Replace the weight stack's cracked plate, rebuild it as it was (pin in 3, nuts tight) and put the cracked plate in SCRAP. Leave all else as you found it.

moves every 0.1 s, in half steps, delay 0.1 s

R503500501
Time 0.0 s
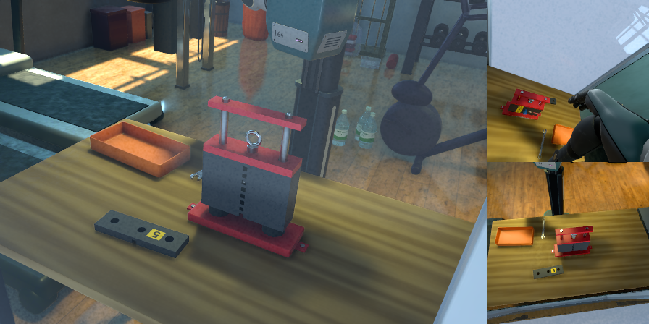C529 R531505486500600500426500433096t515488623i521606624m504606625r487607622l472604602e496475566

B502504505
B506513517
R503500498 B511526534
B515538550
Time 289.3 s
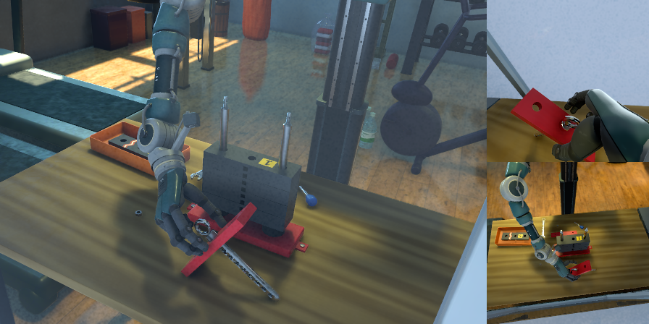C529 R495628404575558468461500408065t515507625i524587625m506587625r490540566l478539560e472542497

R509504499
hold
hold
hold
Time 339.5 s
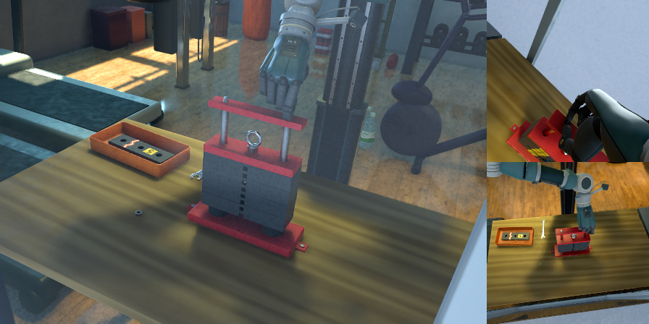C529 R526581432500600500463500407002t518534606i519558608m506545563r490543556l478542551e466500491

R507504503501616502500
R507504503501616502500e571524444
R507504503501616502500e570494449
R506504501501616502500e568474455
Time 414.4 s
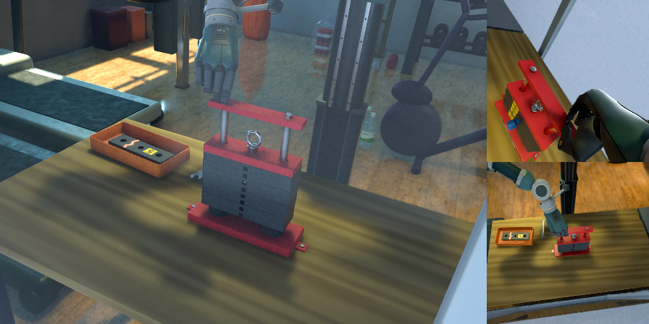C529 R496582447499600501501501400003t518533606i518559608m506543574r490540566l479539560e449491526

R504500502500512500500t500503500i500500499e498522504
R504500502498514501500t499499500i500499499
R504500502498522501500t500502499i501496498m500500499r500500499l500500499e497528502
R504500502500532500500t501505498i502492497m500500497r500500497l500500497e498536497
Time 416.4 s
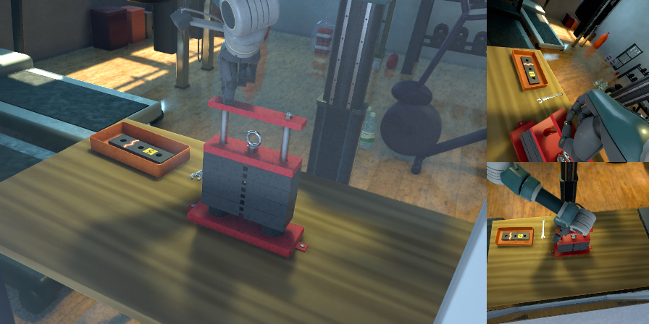C529 R497582447499600501501499600002t518534605i518558609m507545563r490542556l478541551e468506488

R499502498498622501500
R499502498498622501500
R497502499497622499500
R497502499499622498500
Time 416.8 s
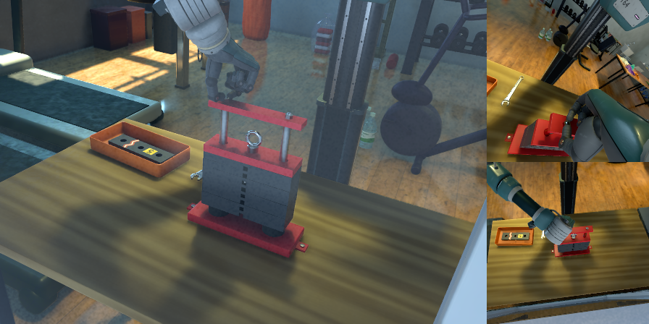C529 R497582447499600501578501563002t518534606i518558609m507545563r490543556l478541551e460506498

R498502501499622498500
R498502501498620501500
R498502504498612501500
R498502504497602499500
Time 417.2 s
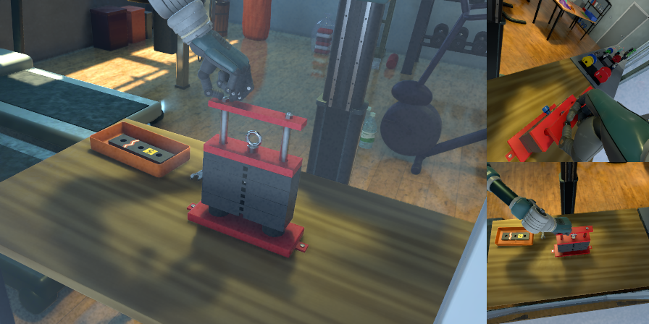C529 R497582446498600501598502481002t518534606i518558609m507545563r490543556l478541551e450505518

R499502503497576499500
R502500503499538498500
R502500503499512498500
hold
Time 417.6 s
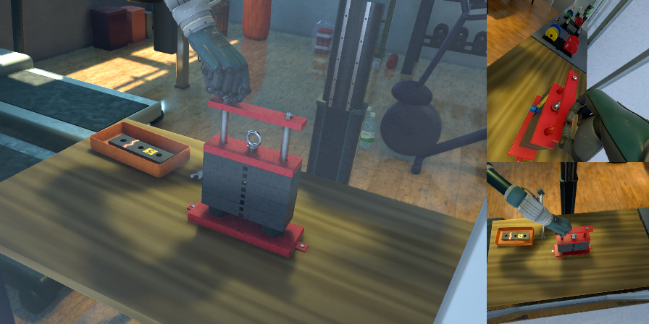C529 R496582446500600501581501441002t517535606i518558609m507545563r490543556l478541551e448501528

hold
R500500504498496501500t501503499i501495498
R500500504498490501500t501500500i500499500
R500500504499476503500t500499500i500501500
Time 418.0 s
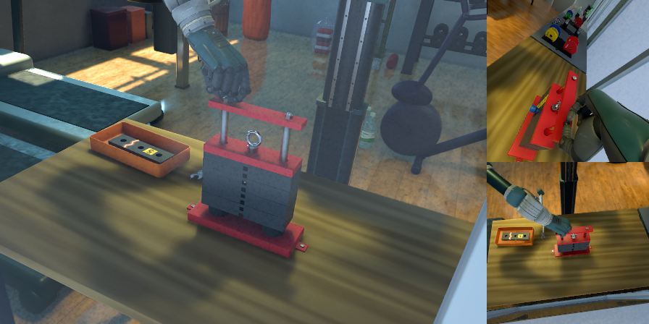C529 R496582446500600500582500442002t518535606i518559609m507545563r490543556l478541551e447501528

R501500502499456503500t500497500i500502499
R502500499500424500500i500502499
R503500498500398500500t500496500i500502499
R503500498500386500500t499495501i499506499m500499504r500498504l500500502
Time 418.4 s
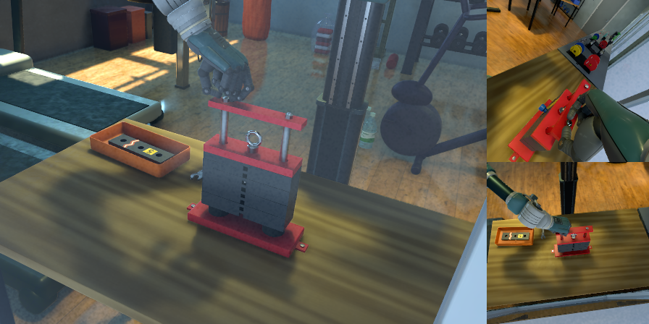C529 R496582447499600500598501481006t518532606i518562609m507545563r490543556l478541551e449504523

R504500500500382500500t499497501m500498507r500499503l500499503
R506498501500382500500i500503500m500498507r500498507l501498506e550502403
R507498503500382500500i500499500m500500506
R505498504501382502500m500501504r500500504l500500503
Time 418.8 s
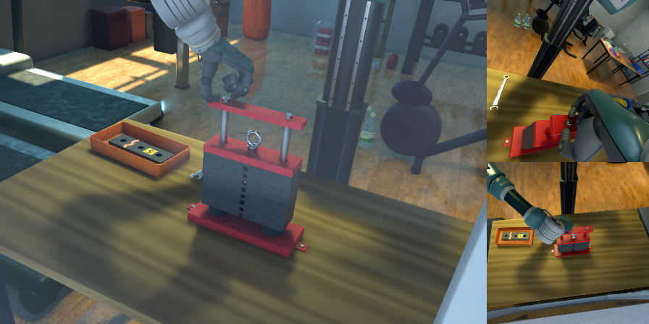C529 R497582447500600500579500562011t517529606i517567608m507542570r490541561l479540556e457507504

R502500503501382502500m500501503r500500502l500500502
R501498502499382503500r500500502l500500502
R499498503499382503500
R501498502499382503500e527472471
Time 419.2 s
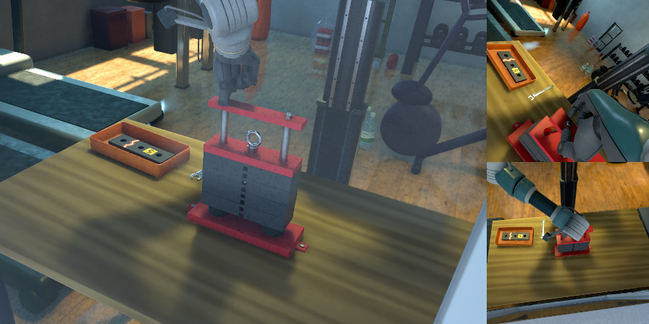C529 R497582447501600500504500600011t517529607i517566608m507543574r490541565l478539559e466506490

R501498502499382503500r500500501
R501498502498382501500
R501498502500382500500e501466502
R499500503501382502500
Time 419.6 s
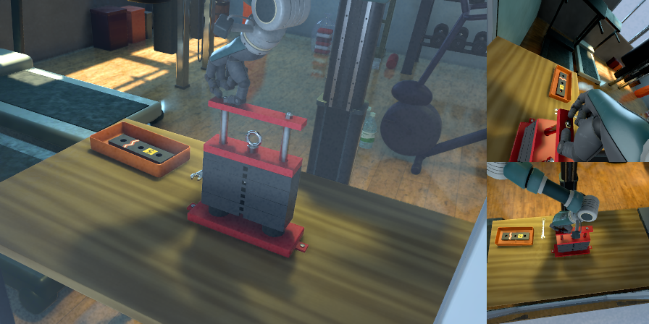C529 R497582447500600500426500567011t517529607i517566608m507543574r490541566l478539559e470500487

R501500502500384500500
R501498502500384500500
R501498502500384500500e467462549
R503500501500382500500e450484571
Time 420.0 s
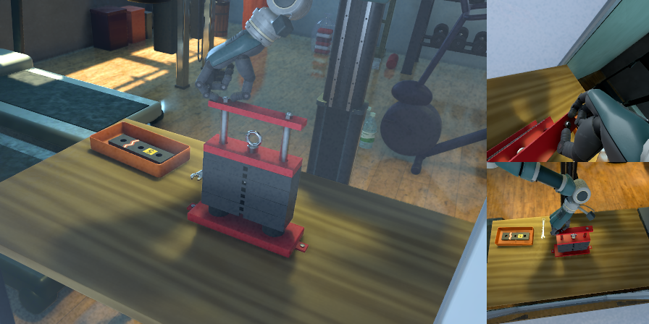C529 R496582447500600501401500487011t517529607i517566608m507543574r490541566l478539559e466492492

R504498500500382500500e436512594
R502498499497384499500e431532616
R500498500497384499500e442526622
R500500500500382500500
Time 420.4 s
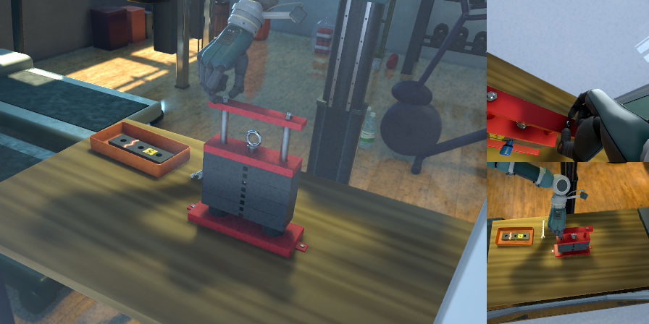C529 R496582447500600501446501416011t517529607i517566608m507543574r490541566l478539559e454492510

R502498499498390501500e483470570
R502496496497432499500
R501496494498476497500
hold
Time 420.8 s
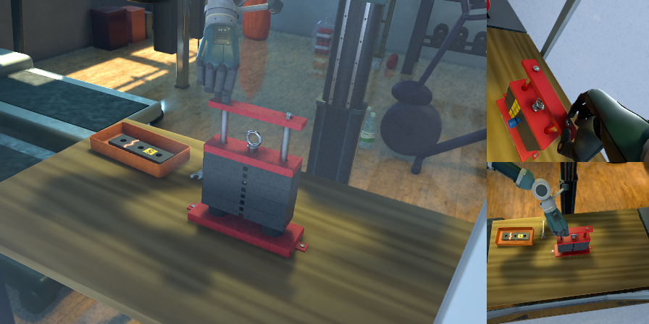C529 R496582447498600500507501400011t517529607i517566608m507543574r490541566l478539559e450489525

hold
R501500502500502500500t501503500i501497500
R502502503500504500500t501505500i501495500e495516508
R503502501500508500500i501495500e494524509
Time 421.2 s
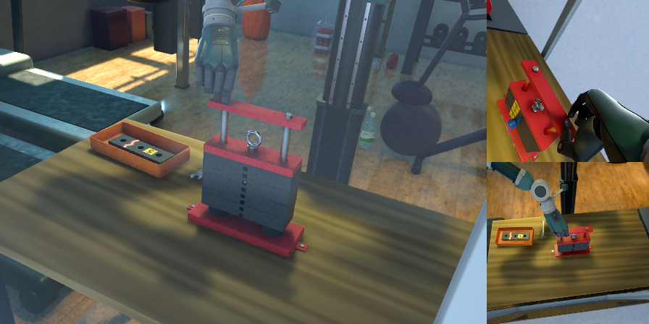C529 R496582447499600500506500400007t517531607i518563608m507543574r490541566l478539559e449490526

R503500501500510500500i500495500e494520509
R503498501501510502500i500495500e496518505
R503500501501510502500t500501500i501495500
R503500501498512501500t500502500i500500499e495522508
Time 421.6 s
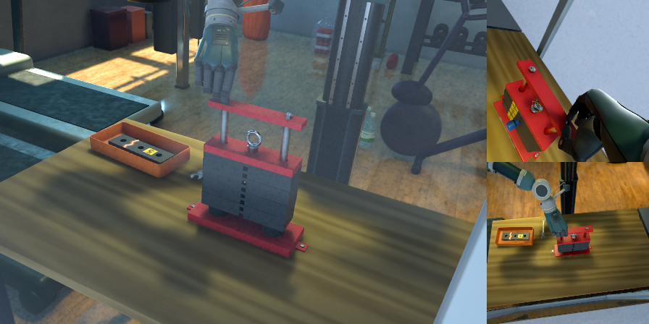C529 R496582447499600501499501400002t518534607i518558609m507543574r490541566l478539559e448493527

R504500502498514501500t500501499i501497498
R502500503500522500500t501504497i501494497m500500498r500500498l501500498
R504500502500532500500t501502498i501494498m500500497r500500497
R504500502500550500500t500504498i500493497m500500497l500500497
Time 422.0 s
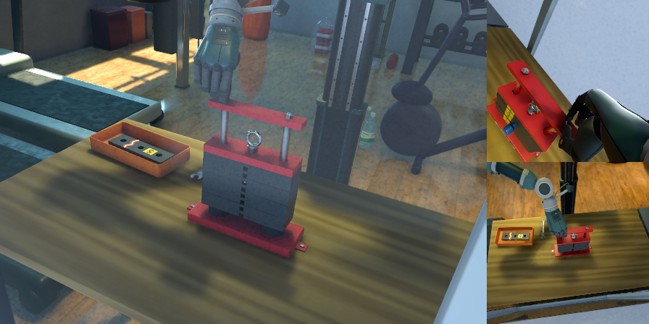C529 R496582447499600500485500401001t518534606i519558608m507544573r490541565l479539558e448497526

R505500504500572500500i501493497m500500497r500500497
R504502502500592500500t500505498m500500497r500500497l500500498
R504502502501606502500t501506497i502492496m500500497r500500497l501501498
R506502501501612502500e544518401
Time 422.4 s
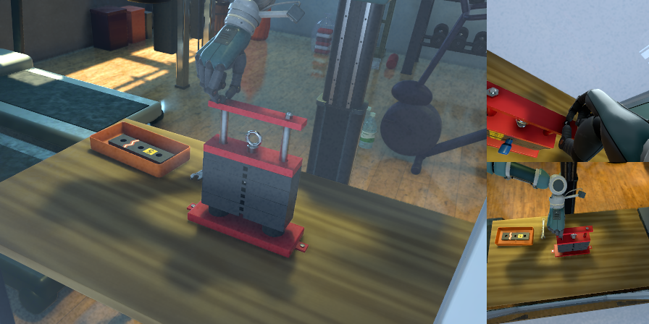C529 R496582447500600500434500425002t518534606i519557608m507544569r490541561l479539555e451501516

R506502501501612502500t501508496i501491495m500501498r500501498l500501498
R504502500500612500500e548510423
R504502500502614499500t501509496i501490494m500501498r500501498l500501498
R504502500503614501500
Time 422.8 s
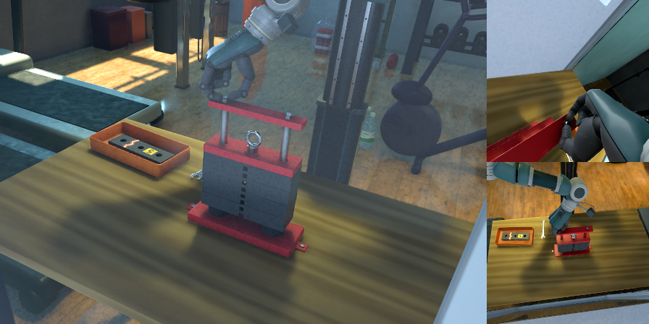C529 R496582447500600500400500497002t517534606i518557609m507545566r490541559l478541553e460505498

R504502500501614502500t502510495i503489493m500500498r499501498
R503502498500614500500
R503502498500614500500
R502502496500614500500m500500498r500501499l500500499e519436474
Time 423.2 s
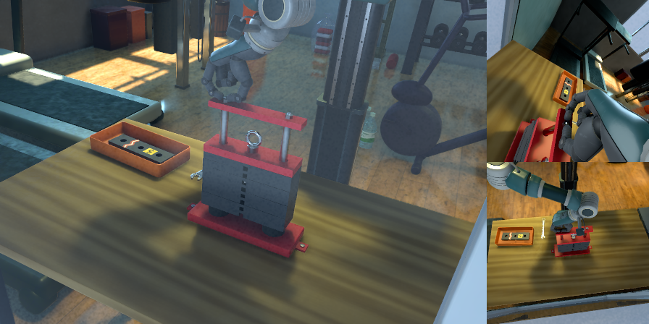C529 R497582447500600500431500572001t517534606i523557608m507545564r490542557l478541552e467512491

R501502497500614500500e511416479
R500500496498616501500
R501502497499614498500
R499502498497614499500
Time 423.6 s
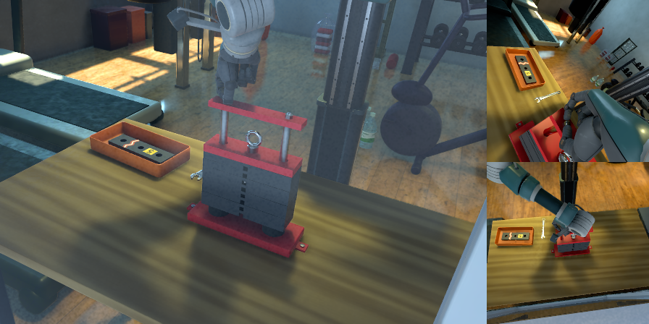C529 R497582447499600501506499600001t517534606i524557608m507545563r490543556l478541551e468504488

R499502498497614499500t504510495i497489494r500500499
R498502501497614499500
R498502501498614501500
R497502502500614500500t505510495i496489493
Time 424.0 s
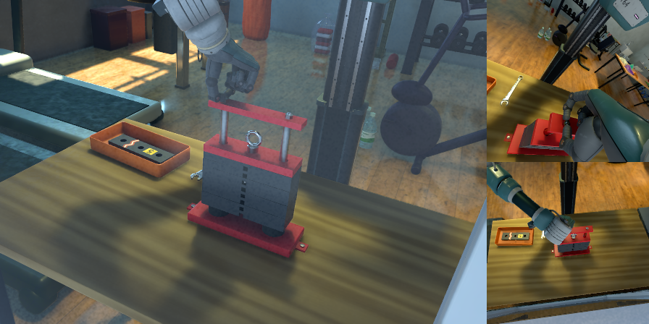C529 R497582446499600500578501563001t517534606i526555608m507545562r490543556l478541551e460508499

R497502502499614498500
R498502501497604499500
R496502498497592499500t503511494i502490494
R496502498498580501500
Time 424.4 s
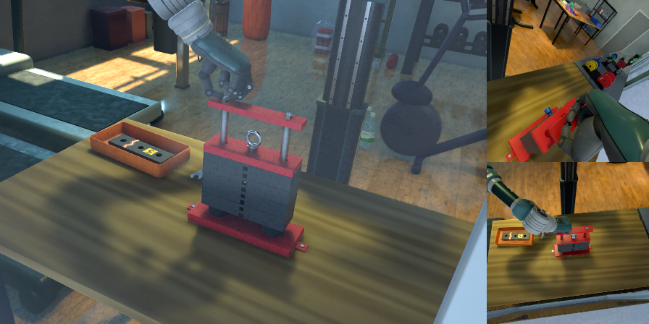C529 R497582447499600501600501490002t519534607i518557608m507545562r490543556l478541551e451508517

R496502498497570502500
R496502498496558500500
R497502499497544499500
R496500498498524501500
